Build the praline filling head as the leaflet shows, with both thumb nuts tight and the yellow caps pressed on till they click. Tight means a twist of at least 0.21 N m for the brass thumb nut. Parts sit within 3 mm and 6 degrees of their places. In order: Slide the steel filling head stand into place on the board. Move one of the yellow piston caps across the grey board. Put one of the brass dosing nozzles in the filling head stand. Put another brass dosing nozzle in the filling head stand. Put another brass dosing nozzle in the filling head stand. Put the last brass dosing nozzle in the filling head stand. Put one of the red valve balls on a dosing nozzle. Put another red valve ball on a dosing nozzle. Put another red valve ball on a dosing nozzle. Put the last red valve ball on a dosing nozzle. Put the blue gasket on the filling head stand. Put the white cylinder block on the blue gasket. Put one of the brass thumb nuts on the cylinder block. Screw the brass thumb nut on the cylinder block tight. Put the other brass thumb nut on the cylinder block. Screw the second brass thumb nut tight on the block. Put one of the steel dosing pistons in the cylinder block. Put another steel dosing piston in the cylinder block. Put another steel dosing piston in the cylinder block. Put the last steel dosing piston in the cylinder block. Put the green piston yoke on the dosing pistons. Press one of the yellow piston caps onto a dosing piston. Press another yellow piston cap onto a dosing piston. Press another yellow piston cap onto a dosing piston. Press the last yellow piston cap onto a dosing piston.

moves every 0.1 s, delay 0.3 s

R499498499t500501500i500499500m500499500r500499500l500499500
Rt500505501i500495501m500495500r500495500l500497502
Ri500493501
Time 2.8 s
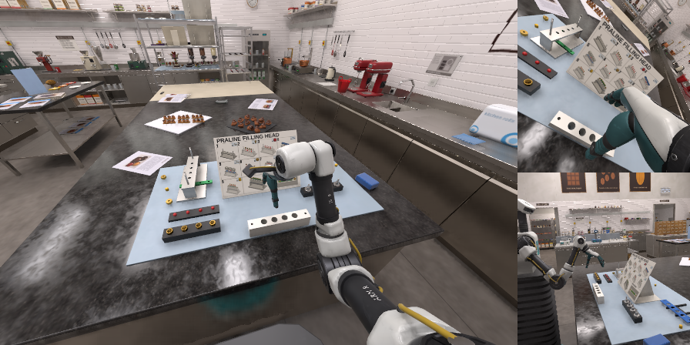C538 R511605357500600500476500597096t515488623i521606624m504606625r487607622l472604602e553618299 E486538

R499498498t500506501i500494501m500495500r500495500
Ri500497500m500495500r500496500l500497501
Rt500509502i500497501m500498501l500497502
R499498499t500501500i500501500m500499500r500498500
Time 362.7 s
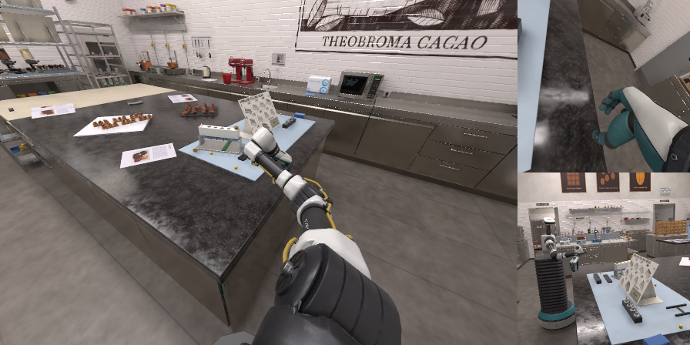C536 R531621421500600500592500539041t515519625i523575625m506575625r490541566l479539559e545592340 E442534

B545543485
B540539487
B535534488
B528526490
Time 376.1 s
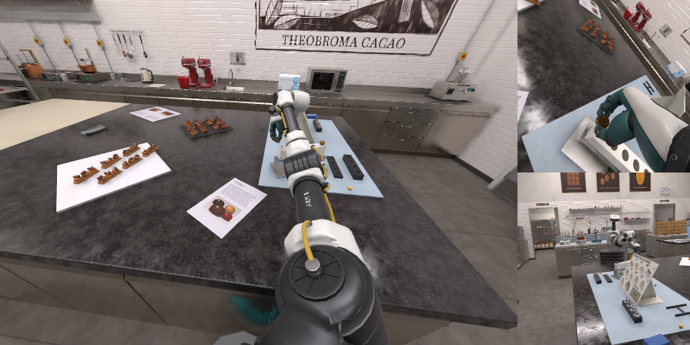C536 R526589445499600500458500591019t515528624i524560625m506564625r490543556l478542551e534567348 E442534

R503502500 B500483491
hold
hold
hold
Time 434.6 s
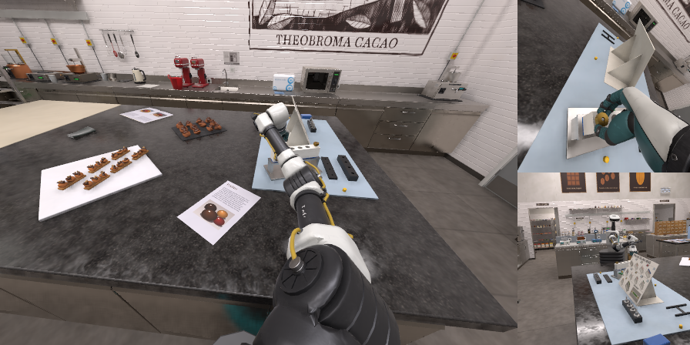C536 R526600443499600500544500590020t516530624i524564625m506565625r490540561l479540555e527580346 E442534

R502497496500501499500
Rt502515495i498492497m500491496r499501499l500501499
Rt501514496i498492498r499501499l500501499
hold
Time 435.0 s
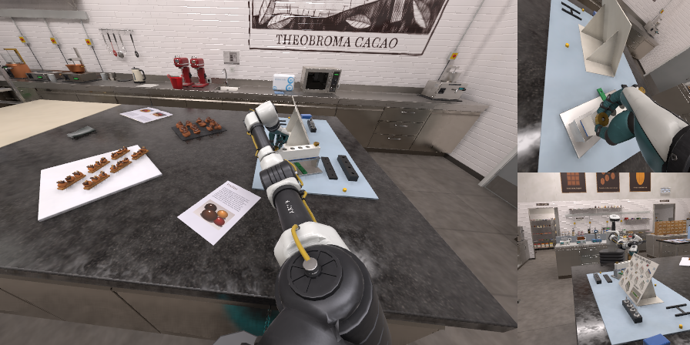C536 R526600443499600500567500575019t515531624i524564625m506565626r491540558l479540552e519577346 E442534

R501497496500498500500t500507498i499496499m500496499
R501497496500497500500t500499500i501500500m500500501r501499501l500499501
R502498497500486500500t500497500i500502500m500502500
R502498497501470500500t500496500i500504500m500503500
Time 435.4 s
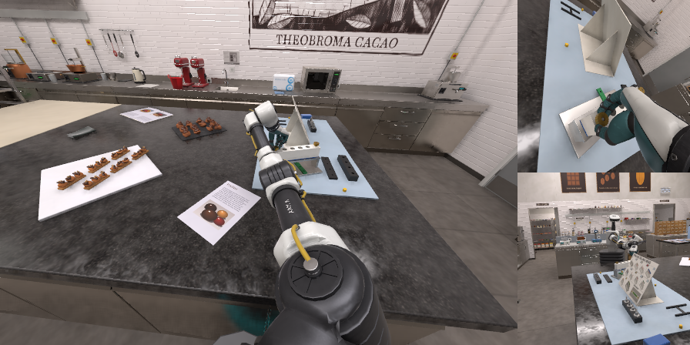C536 R525600443500600500567500574020t515530624i524565626m506566625r490541557l478541551e518577346 E442534

R502498497501459500500
R501498497500455500500i500501500m500502500
R500498498500453501500t500499500r500499502l501499503
R499497498500456501500t500499500m500500499r499501505
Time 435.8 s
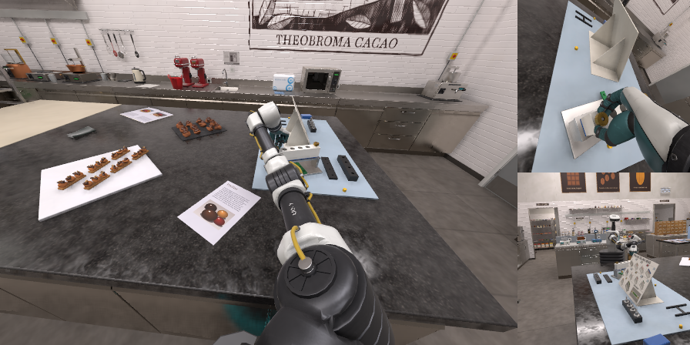C536 R526600443500600500551500586025t515527624i525568626m506568626r491540558l478540552e527581346 E442534

R499496498500462501500i499500500
R499497498500467501500r500500503l500500502
R500498498500469501500i499498500m500499500r500499504l500500505
R500499498501476501500t500503500i500494499m500495500l500500504
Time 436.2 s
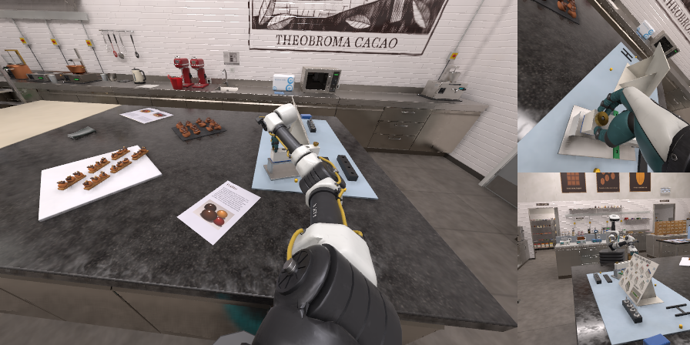C536 R525600443501600500485500599029t515526624i525569626m506569625r490540561l479539555e549573343 E442534

R498499497501486501500
Rt500503500i500495500m500495500
R500498496500502500500t500500501i500501500m500499500
R501498496500511500500t501508498i499497499m500497498r500501499l500500499
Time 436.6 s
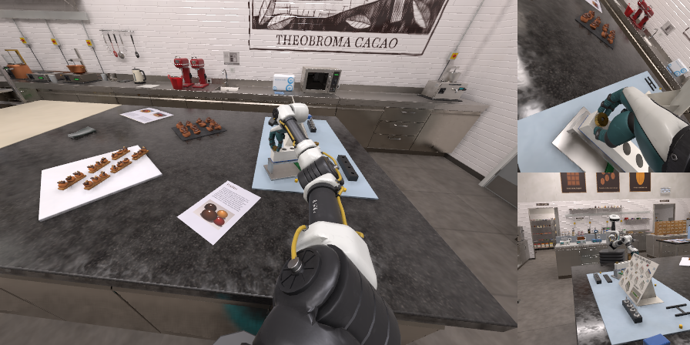C536 R526600443500600500450500587024t515527624i524565625m506567625r490540566l479539559e544572345 E442534

R501498496500521500500t502517495i499493498m500493497r500500497l501500497
R501498496500528500500t502520493i499491497m500490496
R501498496500530500500t502518494i499491497r500500497l501501497
R501498497500535500500t502518494i498489497m499488496r500500497
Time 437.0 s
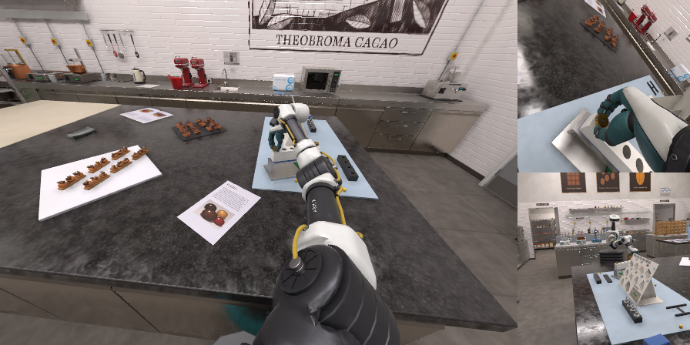C536 R525600443500600500453500588023t515527624i524564625m506566625r490540566l479539559e546572344 E442534

R501498497500541500500r500500497l500500498
R500498497500545500500t501518494r500500497l500500498
R501498497500545500500t501515495i498491497m500490496l500500498
R501498496500544500500t500514496i499492498m500492497r500501497l500501498
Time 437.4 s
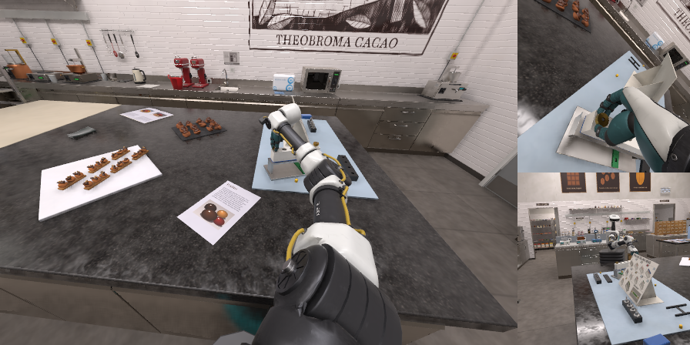C536 R525600443500600500493500600020t516530624i524564625m507566625r490540562l479540556e549575343 E442534

R500498496499536499500t501517495i498491497m500491496l500501498
R500498495499521498500t501520494i498490497m500490496
Rt501519494r499501499l500501499
R502498495500501499500m499488495l500501499
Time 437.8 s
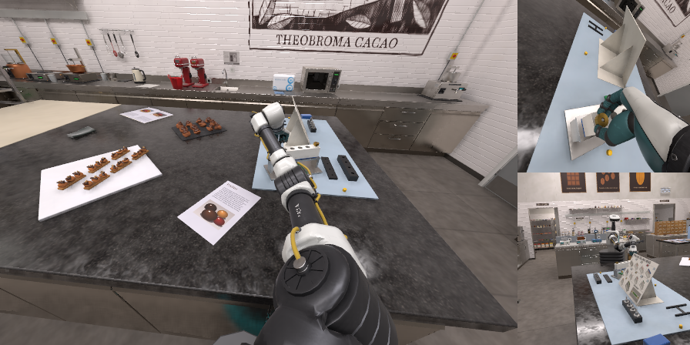C536 R526600443498600501557500582020t516529624i524563625m506565625r490540558l479540553e522579346 E442534

Rt502518494r500501499
Rt502515495i498491497m500490496
R501498496500498500500t501506499i499496499m501496499
R501498496500496500500t500499500i500501500m501501500r500500501
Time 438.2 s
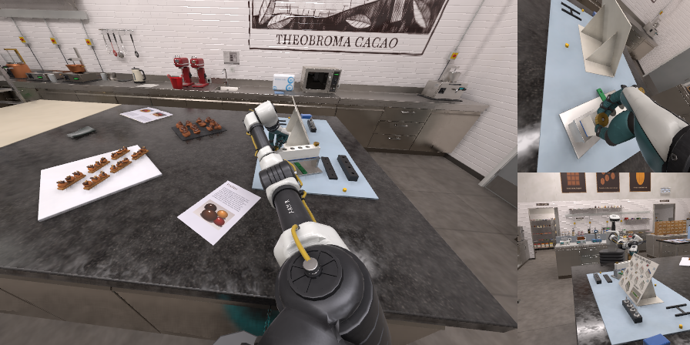C536 R525600443500600500567500574019t515530624i524564625m506565625r490541557l478542551e518577346 E442534

R502498496500484500500t500497500i500502500m500502500
R502499497500469500500t500496500i500503500m500503500
R502499498500458500500
R502498498500454501500
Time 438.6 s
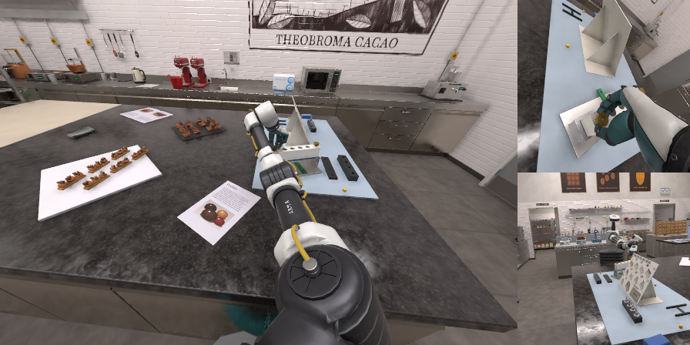C536 R525600443500600500564500577023t515529624i525566626m507567626r490542557l478542551e521579346 E442534

R501497497500452501500
R499496497500456501500i500501500r500499502l500499501
R498496498501462501500l500500502
R499497498501467501500l500500502
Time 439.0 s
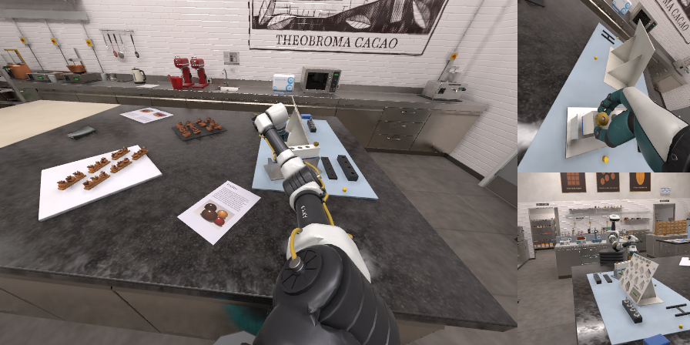C536 R526601443501600500514500599028t515526624i524568626m506570626r490542557l478542551e545577343 E442534

R501498498501469500500t500501501i499496500m500497500r500499507l501498507
R500499497500477501500t500503501i499494500m500494500r500500507l501497507
R498499497500487501500t500504501i500494500
Rt500506500i500499500m500499500l500500502
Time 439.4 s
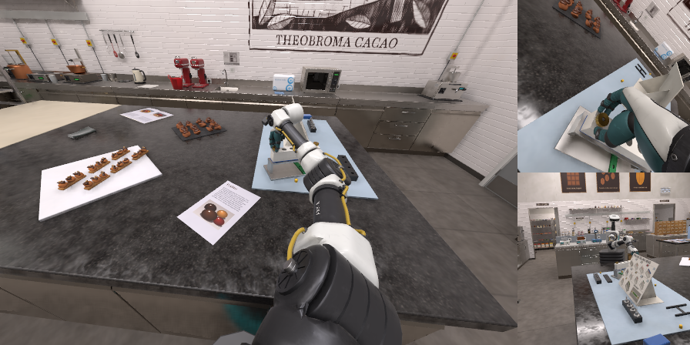C536 R526600443500600500463500593029t515526624i524569626m506570626r490541559l478541553e548572344 E442534

R500498496500502499500t500506498i500497499m500497498
R501498496500512500500t501514496i499493498m500493497r500500498l500501498
R501498497500522500500t502521493i498489497m499488496r500500497l501500497
R501498497501528500500i498490497l501500497
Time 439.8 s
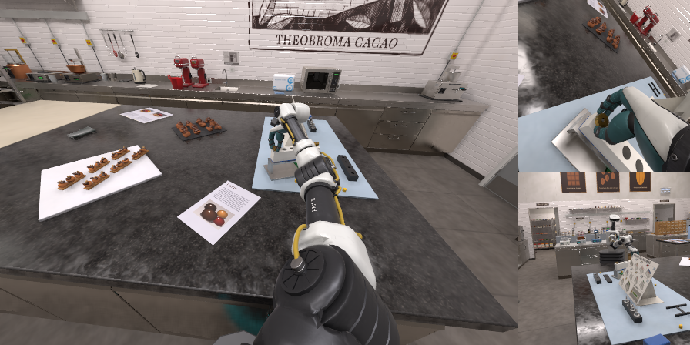C536 R525600443500600500448500585023t515527625i524565626m506566626r490541566l479539560e544572345 E442534

R501498497501531500500m499489496r500500497l501500497
R501498497500536500500t502515496i499493498m500491497r500500497
R502499497500542500500t502515495m500491496l500500498
R501498497500545500500t502518494i498491497m500490496r499500497l500500498
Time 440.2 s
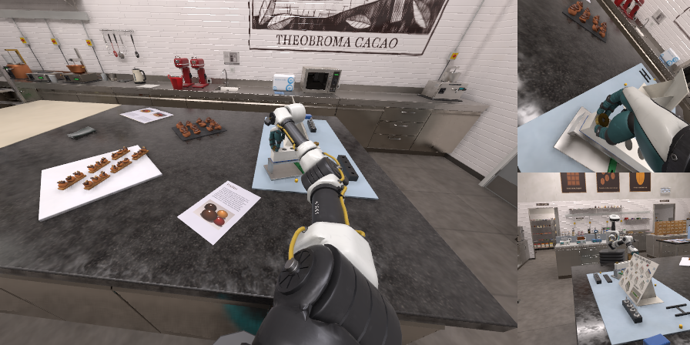C536 R525600443500600500476500597020t515530624i524563625m506565626r491541563l479539557e550573343 E442534

R502498496500545500500t503521493i498490497m499488495l500500498
R501498496500544500500m499490496r500501497l500501498
R500498496500536499500t506521493l500501498
R500497496499520498500t507521493m500490496
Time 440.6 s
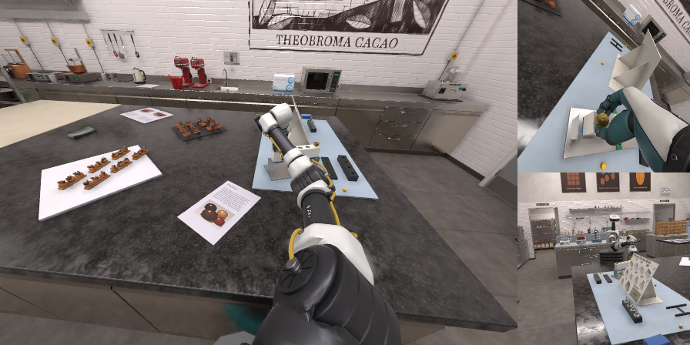C536 R526600443499600500532500595019t513530624i524563625m506565625r490540559l479540554e533581345 E442534

Rt509520494r499501499l500501499
R502498496500501499500
Rt510519493i497489496m500488495r500501499
hold
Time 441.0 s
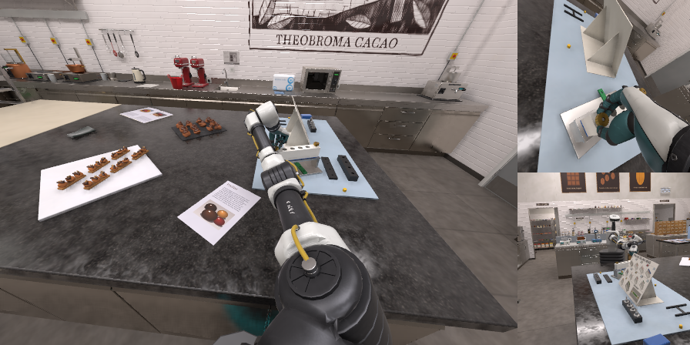C536 R526600443499600500566500575019t510531624i525563626m506566625r490541557l479541552e519577346 E442534

Rt508516495i497491497m499490496r500501499
Rt503506499i499496499m499496499r499500500
R501497496500499500500t499499500i500501500m500501500
Rt500497500i500503500m500503500
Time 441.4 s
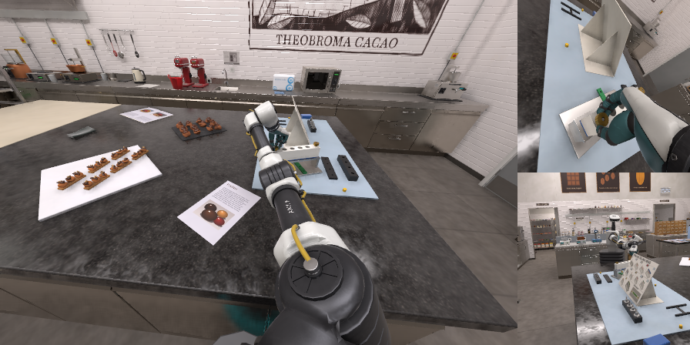C536 R525600443500600500567500574019t512530623i525563625m506566625r490543556l478541551e518577346 E442534

R502498496500498500500t500495500i500505500m500504500
Rt502493500i499507499m500506499r500500502l501498502
R502498497500497500500t503495501i499506500m500504500r501498506l501498505
R501499498500484500500i499503500m500501500r500500505l501498505
R501499498501468500500i499500500m500498500r500500503l500500502
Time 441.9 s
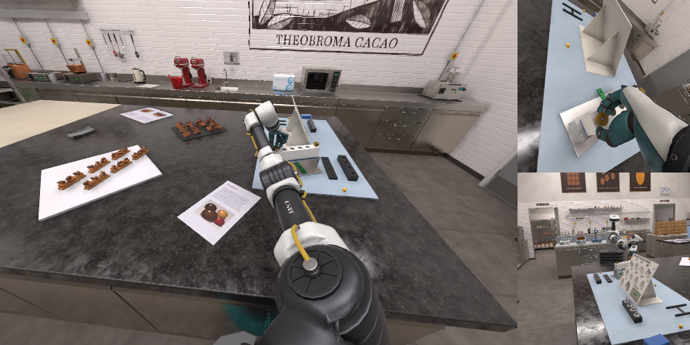C536 R525600443500600500565500576028t511526624i525568626m506570626r489542556l478541551e518577347 E442534

R502498498501458500500t501500500r500500502l500500502
R502497497500454500500i500499500r500500502
R500496497500452501500t501500500i500499500r500500502l501499502
R498496497500457501500r500500502l500500502
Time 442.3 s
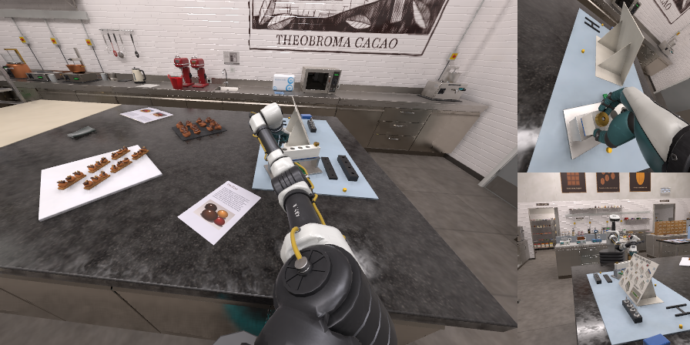C536 R526601443501600500535499594034t514522625i524572625m506571625r490541562l478539556e535581345 E442534

R498496497500463501500r500500502
R499498498500468501500
R500498498501470501500t500504500i500497500m500497500r500499501
R499499498501478501500t500505500i500495500m500495500
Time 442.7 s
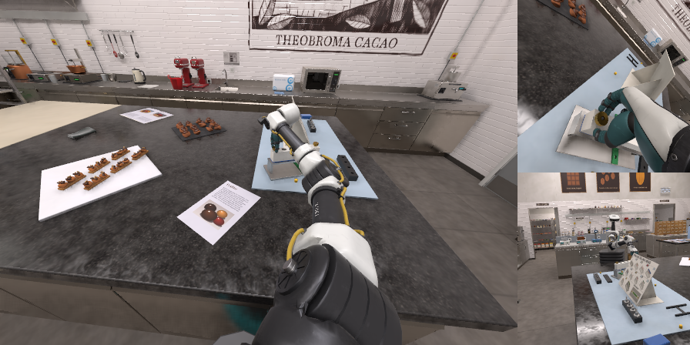C536 R525600443501600500478501597034t515522625i524571625m506571625r490541565l478539559e549573343 E442534

R499499497500488500500t500505500m500495500
Rt500505500i500495500m500495500
R500498496500500500500t500505500i500495500m500495500
R500498496501502500500t500500499i500495500m500500499
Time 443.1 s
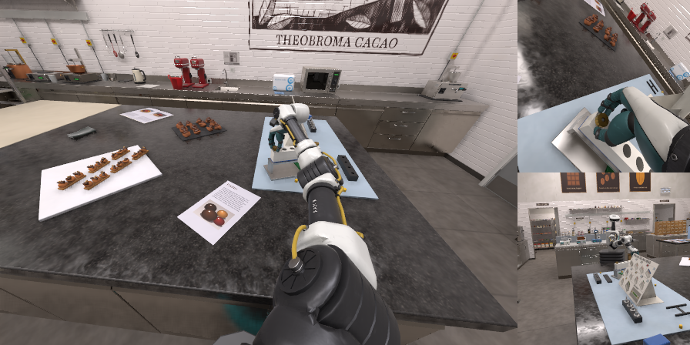C536 R525600443500600500449500586025t515527625i524567625m506567625r490540566l478539559e544572345 E442534

R500498496501504500500t500503499i500499500m500498499
R501498496500512500500t501512497i499496499m500494498r500500499l501500499
R501498496500522500500t502518495i498494497m500491497r500500497l501500497
R501498496500529500500i499493498
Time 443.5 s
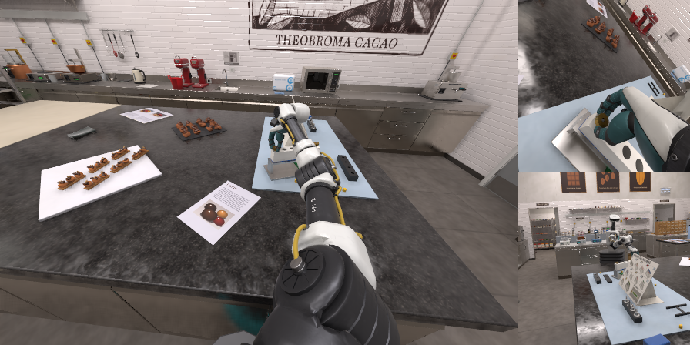C536 R525600443500600500450500587023t515527624i524564626m506566625r490540566l478539559e545572345 E442534

R500498497500531500500m499490497r500500497l501500497
R501498497500536500500t506518495i498492498m499488496r500500497
R502498497500542500500t506520494i498492497m499486495l501501498
R503499497500546500500t506520494m499485494r500500497l500500498
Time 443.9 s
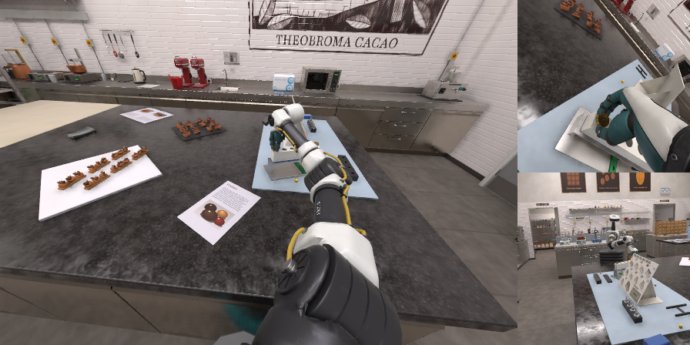C536 R525600443500600500482500598020t512530624i525563625m507566626r490540563l479539556e550573343 E442534

R502499497500546500500i498491497l500500498
R501499497499544499500t507521493m499488495r500501497l500500498
R500498496499534499500
R498498496500518499500t509522493i497489497m500493497l500501499
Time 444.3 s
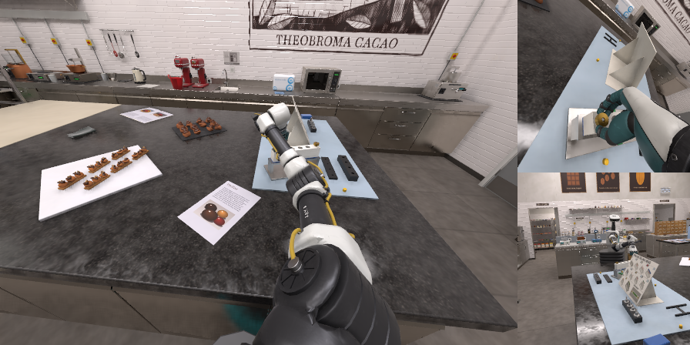C536 R526600443499600501533500594019t512530624i525563625m506565626r490540560l479539554e539580344 E442534

Rr500501499
hold
Rt509521493i497488496m500490496r499501499l500501499
Rt507516495i498491497m500492497r500501499
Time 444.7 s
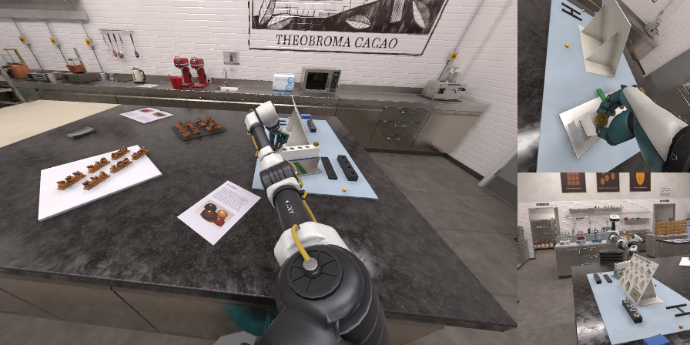C536 R526600443500600500567500575019t512530624i524564626m506564625r490541557l479540552e519577347 E442534

Rt502505499i499497499m500497499r501500500l501500500
R500498496500499500500t499499500i500501500m500501500r500499501l500499501
Rt499497500i500503500m500503500
R500499497500499500500t500495500i500504500m500504500
R500499497500499500500t501493500i499506500m500506500r500500502l501499502
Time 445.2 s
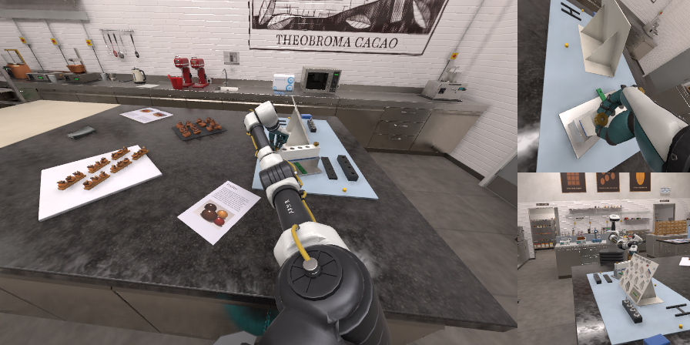C536 R525600443500600500566500575021t512530624i525566626m506566625r491541557l479541551e518577347 E442534

R501498497500496500500t502495500r500499506l501499505
R502498498500483500500t502497500i499502500m500502500
R502498498500467501500
R503498498500457500500i500499500r500500502l500500502
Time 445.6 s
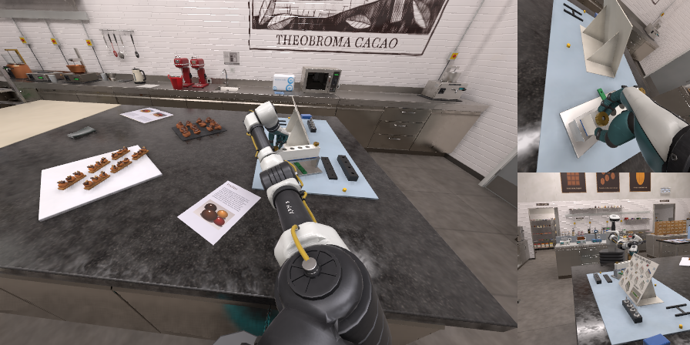C536 R525600443500600500565500576033t513524624i524571626m506571625r490541559l479539553e519578347 E442534

R502497497500454500500r500500502
R500497497500453501500r500500502l500500502
R498496497501457501500t501500500
R498496498501464501500
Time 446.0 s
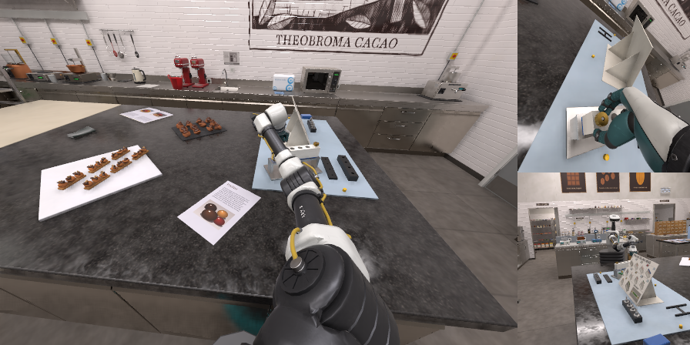C536 R526601443501600500518500598035t514522624i524572626m506572625r490540564l479539558e540580344 E442534

R499497498500469501500
R499498498500471501500t500504501i500493500m500495500
R499499497500478501500
R499499497501488500500t500505500i500493500m500495500
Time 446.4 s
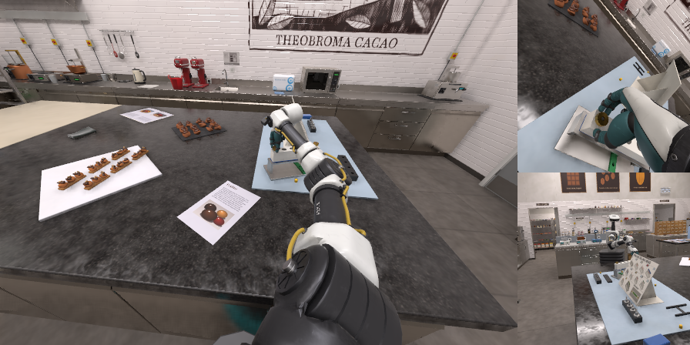C536 R525600443501600500467500594035t515522624i524572626m506572625r490540565l478539559e548573344 E442534

Rt500506500i500493500m500495500
R501498496500501500500t500506500i500493500m500495500
R501498496500503500500t500505499i500496499m500498499
R501498496500504500500t501516494i498490496m500492496r500501499l501500499
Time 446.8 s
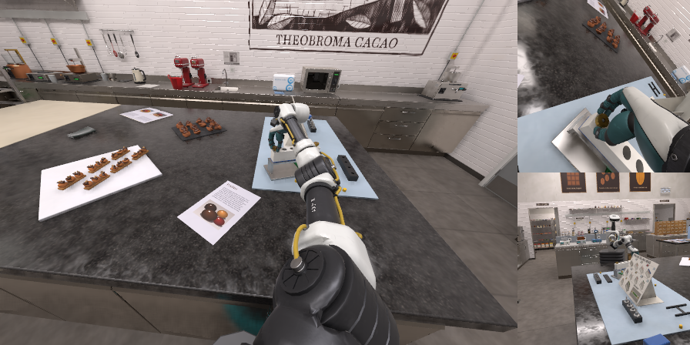C536 R525600443500600500448500585023t515527625i524564626m506566626r490540566l478539559e544572345 E442534

R501498496500513500500t503528489i497485494m500487494r500500497l501500497
R501498496500523500500t504532487i497483493m500485493
R501497496501529500500t504532487i497482493m499484493r500500497l501500497
R501497496500531500500t506531487r500500497
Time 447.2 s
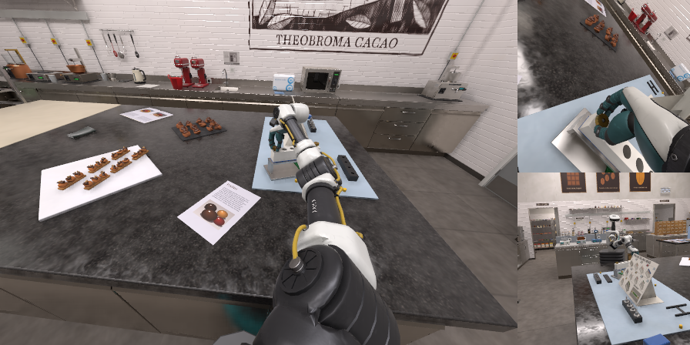C536 R525600443500600500455500589019t515529624i524562626m506565625r490540564l479539558e546572344 E442534

R502498497500537500500m499483493r500500497l500500498
R502498497500543500500t511531488r500500497l500500498
R503497497500546500500
R503498496500546500500t516531487m499481492r500501498l500501498
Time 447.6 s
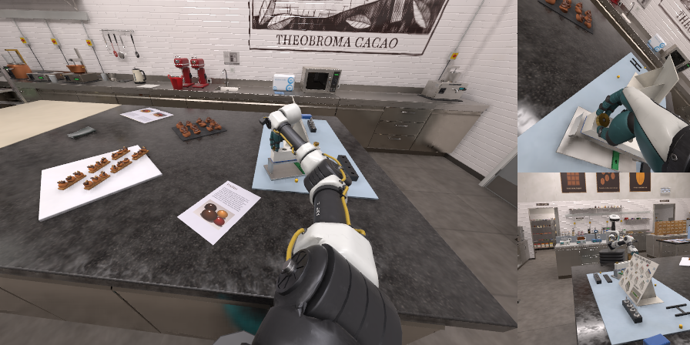C536 R525601443500600500497500600017t508531623i525559625m506566625r490540560l479539555e548576343 E442534

R505498496499545499500i496487495m499480491
R505497494499533498500t507530487i497488495m498477489r499501498
R506497491498517498500t495519491m498481492r499501499l500501499
R506497490i497489496
